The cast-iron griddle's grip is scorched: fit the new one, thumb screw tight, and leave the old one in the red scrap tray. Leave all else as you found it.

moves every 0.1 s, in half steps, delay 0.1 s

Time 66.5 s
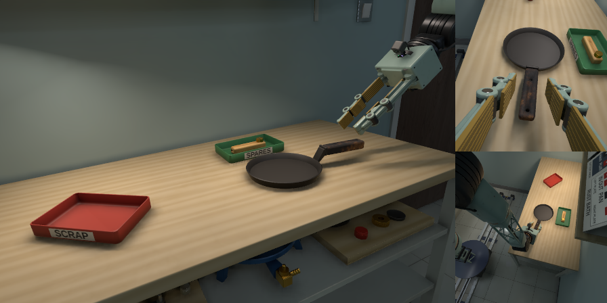C520 R583552429426565479473500596055e663385416

hold
R500498500
hold
hold
R496508499
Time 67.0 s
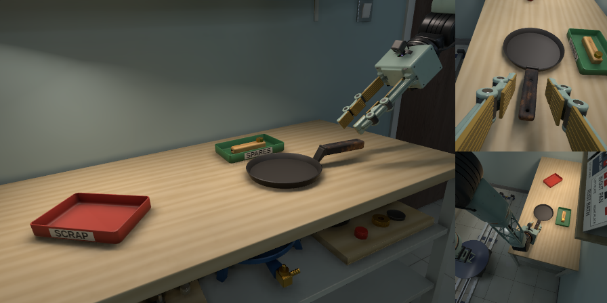C520 R583552429427565479473500596055e663385416

R493518499500500500497
R488530499
R487534497500500500495
R487536494
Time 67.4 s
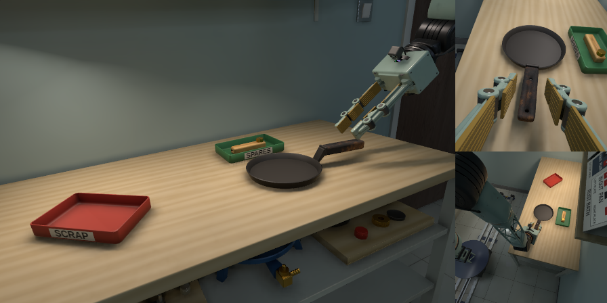C520 R581557429427565479472500596050e660390417

R487534497
R491528498
R493522499
R496512499
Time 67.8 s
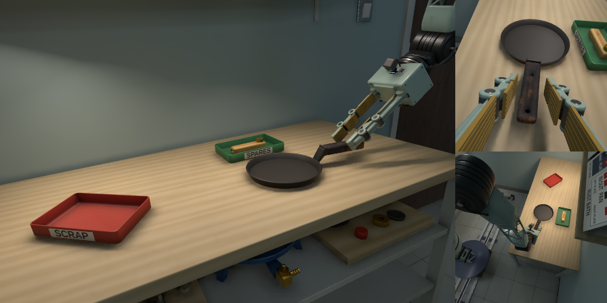C520 R579564429427564479472500596050e657395419

R498506499
hold
R500502500
hold
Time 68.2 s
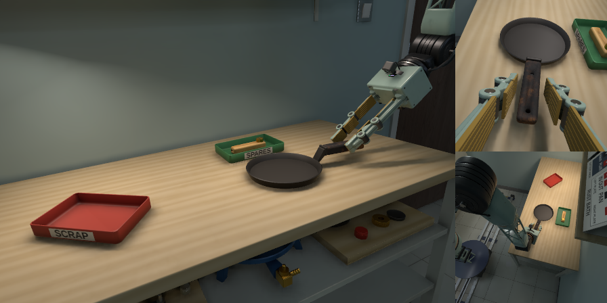C520 R578565428427565479473500596050e657396419

R500500500500502500470
hold
R500500500500500500500
hold
hold
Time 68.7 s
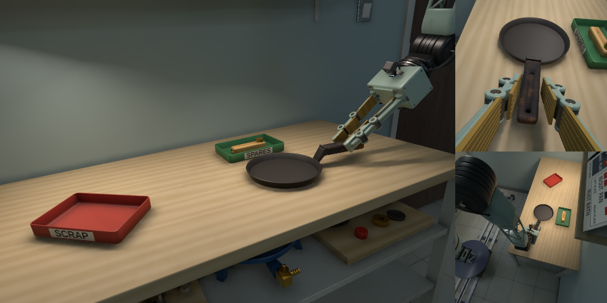C520 R578564428426565479473500596031e657396419

hold
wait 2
R504500501
R513500503
R525500507
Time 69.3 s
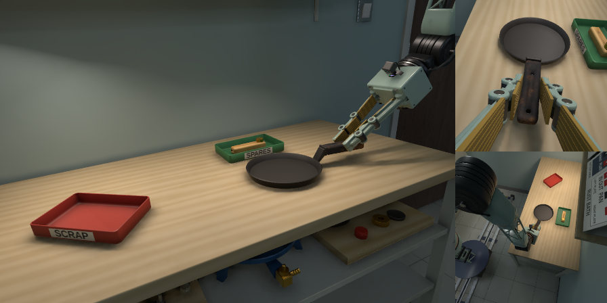C520 R579564428427565479473500596031e658396420

R535500510
R548500513
R556500516
R563498517
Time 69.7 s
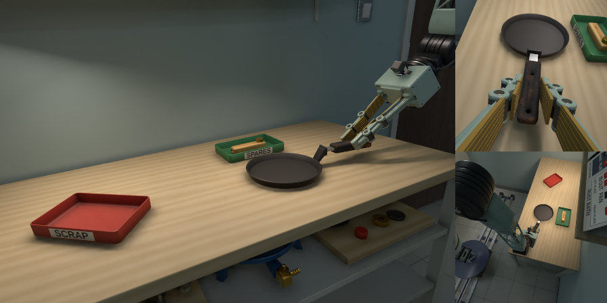C520 R588564431426564480474500596031e665395423

R563496517
R559486516
R546474513
R519458505
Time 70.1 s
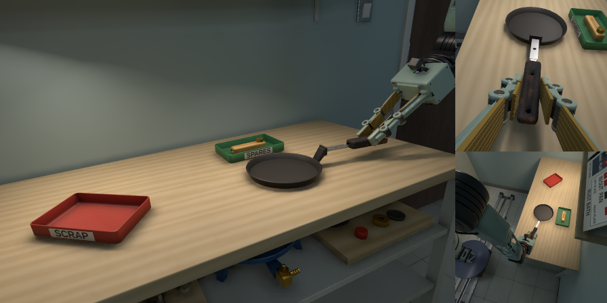C520 R601562435426564480474500596031e675392427

R489448494
R452448480500500497500
R424454471500502500500
R398468465
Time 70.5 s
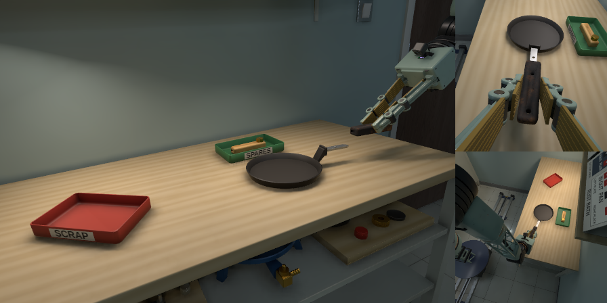C520 R596552432427565480474500597031e670383418

R386482461500502503500
R377492456502504501500
R375496455
R374498454500506503500
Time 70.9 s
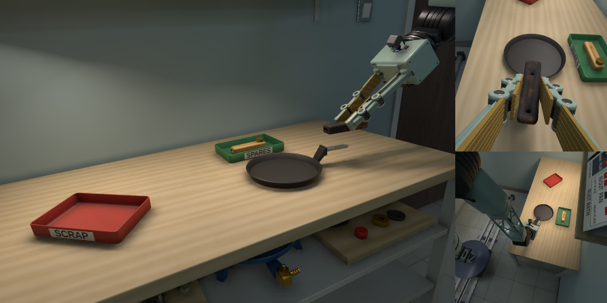C520 R571549423427565480475501597031e653382407

R375502455500506503500
R375500455
R375498455503504502500
R372500455502506501500
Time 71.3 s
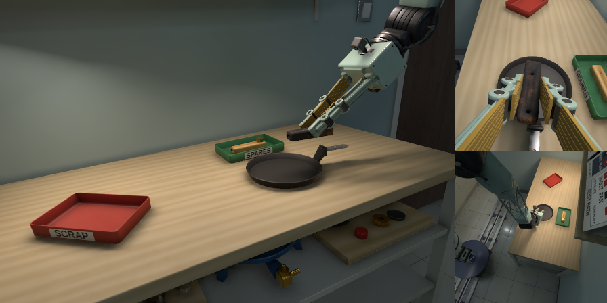C520 R545549414426565482477501597031e636385395

R372500455
R374500456502506504500
R377498456502506504500
R375498455502506504500
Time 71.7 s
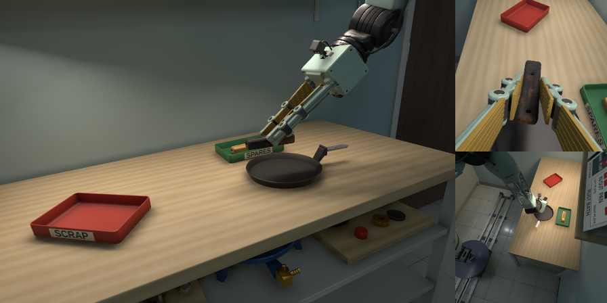C520 R518549404426565483479501598031e621389382

R374500456
R372500455503506502500
R374500456
R372500455502506504500
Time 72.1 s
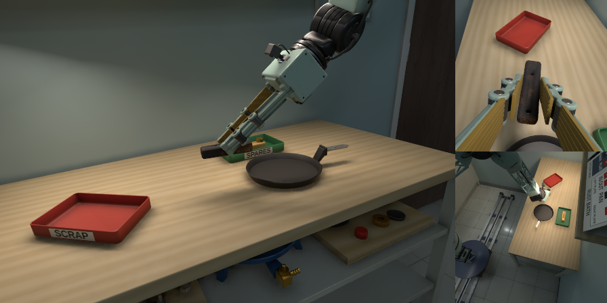C520 R491549394426566485481501598031e608396370

R372498455502506504500
R374500454502508504500
R374500456
R375506458
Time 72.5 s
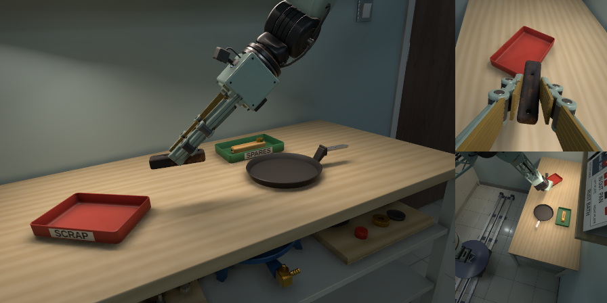C520 R464549384426566487483501599031e597407359

R384512460501506506500
R393524464
R404536467
R419544474502504507500
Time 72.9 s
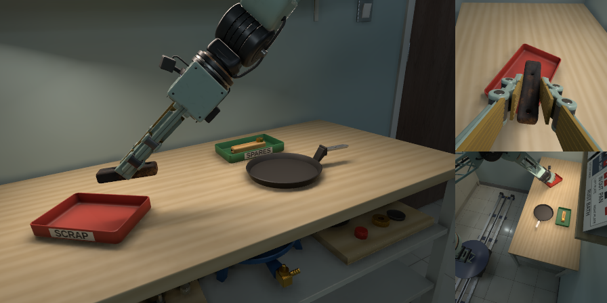C520 R441553376426567488485501599031e587424351

R435542479
R454532487
R471522495
R486508499
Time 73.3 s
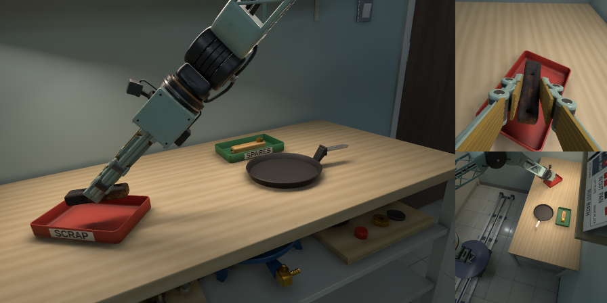C520 R429560371425565490487500599031e582437348

hold
hold
hold
hold
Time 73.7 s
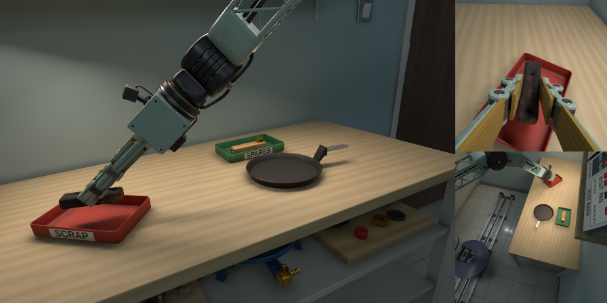C520 R428561371424564490487500599031e582437348

R499510502
R496522502
R493532502
R492536504
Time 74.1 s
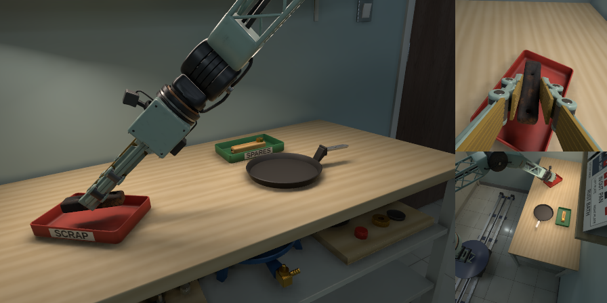C520 R427565371424565490487500599031e582441348

R493534502
R494528501
R497518500
R500512500
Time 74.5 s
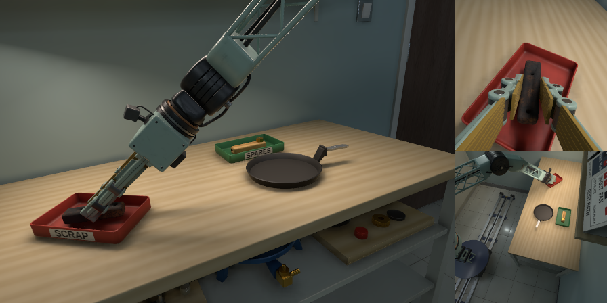C520 R426571372424564490487500599031e581448348

hold
hold
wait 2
R499500502500500500517
hold
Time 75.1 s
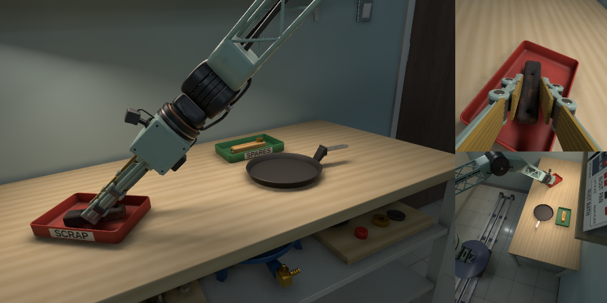C520 R426571372424564490487500599031e581448348

hold
hold
hold
hold
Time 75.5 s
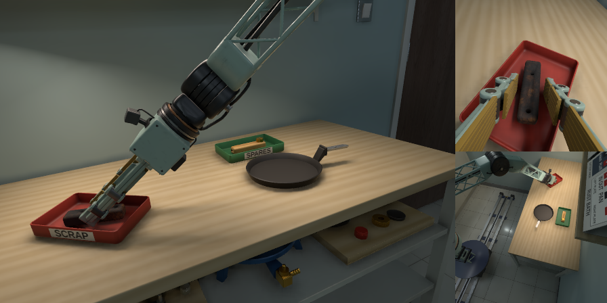C520 R426572372424564490487500599048e581448348

R503494500
R504484501
R511466506500500500503
R520452510
R533440523498498499505
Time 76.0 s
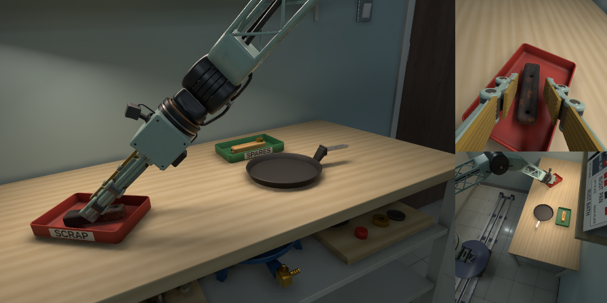C520 R427567373424564491487500599048e582441349

R544434538498496499500
R559440554498494499500
R574454568498492499500
R584472581498490499500
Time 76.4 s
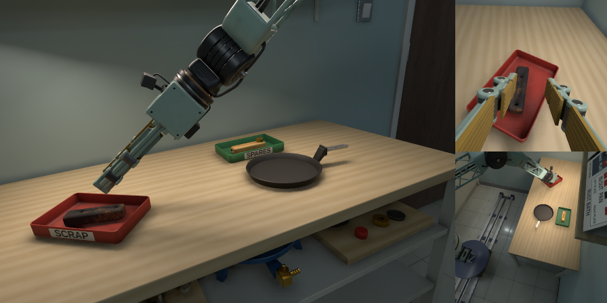C520 R438554382423563489486499599053e589425357

R592488590497488500500
R596496594497488500500
R598502598497490500500
R597502597497490500500
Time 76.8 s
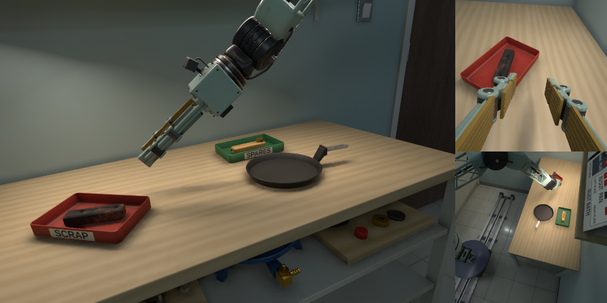C520 R457551401423562485480499598053e599418373

R597502597497488500500
R598502595497488500500
R598502598497488500500
R598502598497488500500
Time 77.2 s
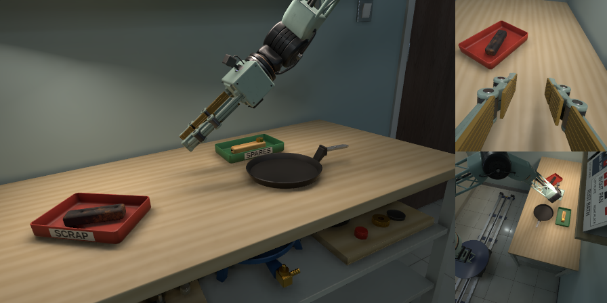C520 R477551421423561479473499596053e611417390

R598502598497490500500
R597502597497490500500
R594504594499490502500
R590512589500490500500
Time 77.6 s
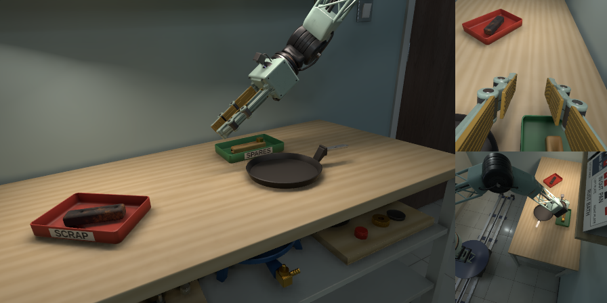C520 R497551442424560474467500594053e624420405

R584518581497492500500
R571524571497492500500
R557528557499494502500
R542526541
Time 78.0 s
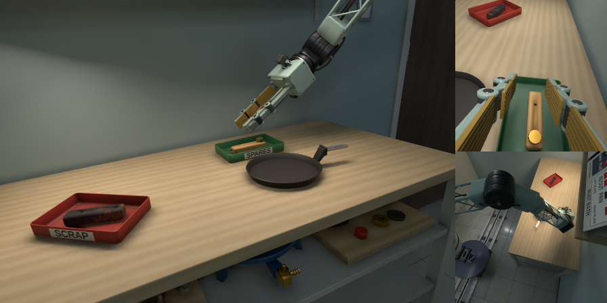C520 R514555459426559469462500592053e634428417

R526520525500498500500
R513510516
hold
hold
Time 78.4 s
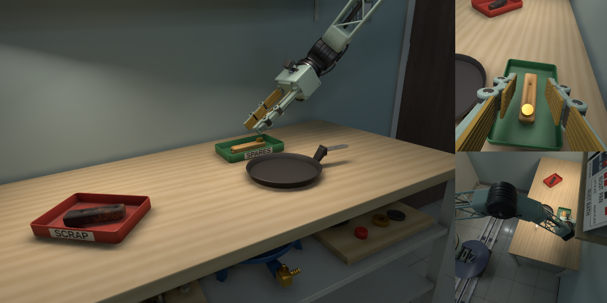C520 R519558464426559467460500592053e636431420

hold
hold
R497510498
R492520497
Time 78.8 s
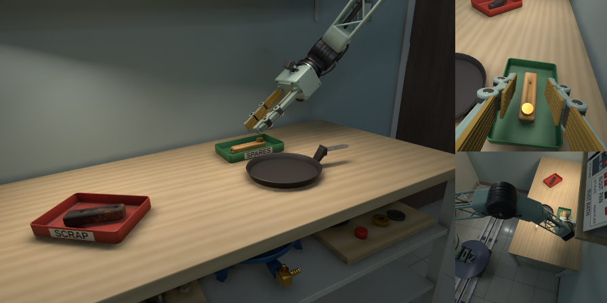C520 R519558463426559468460500592053e636432420

R488532496
R487536494500502500497
R487538494
R487538494502502501496
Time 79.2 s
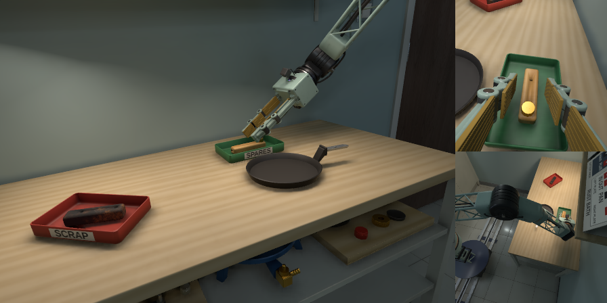C520 R516566462426559468460501592050e634438420

R490530497
R491522498
R496514499
R497510500
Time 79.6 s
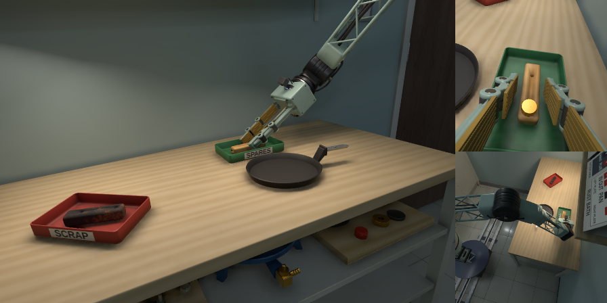C520 R514571462426559468461500592048e632443420

hold
R500500500500500500500
hold
R500500500500500500472
hold
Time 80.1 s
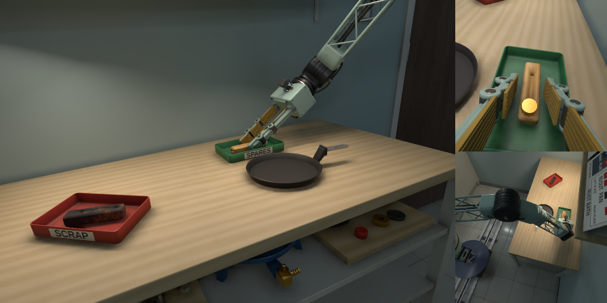C520 R514572462426559468461500592048e632443420

hold
hold
hold
hold
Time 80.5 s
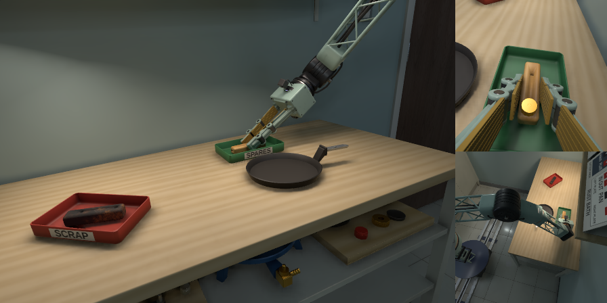C520 R514572462426559468461500592031e632443420

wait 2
R500490500
R500478500
R504460498
R510448497
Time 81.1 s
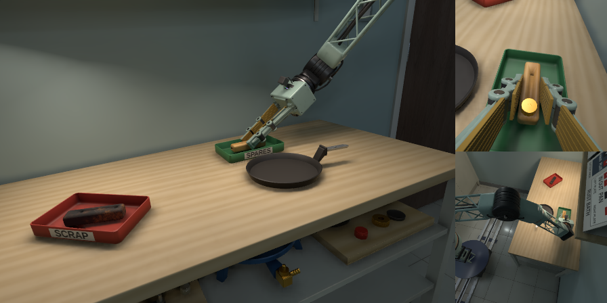C520 R514567461425558469461500592031e633439419

R523438493
R537432489498500499500
R559438483498500499500
R580450476498500499500
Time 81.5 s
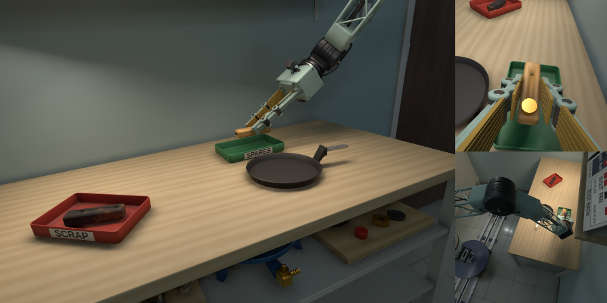C520 R522554459424559471463499593031e637421418

R598468470497500498500
R610482464497500498500
R618492463497500498500
R621498463
